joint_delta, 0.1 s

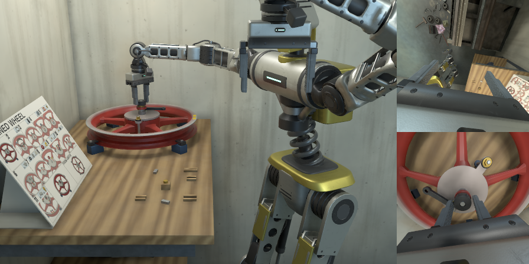R joints 29 89 -25 65 -92 93 -138, 324 -658 166, 0 0 -100, 92 40 0, 46. L joints 161 60 -126 95 -55 115 -85, 340 350 433, 0 0 -100, 89 -46 0, 110. Torso joints 465. Base. Camera 799 1035 616, -38 -87 -32, -92 40 -1

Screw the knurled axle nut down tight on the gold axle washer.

R500499501500499501394500 B500500500
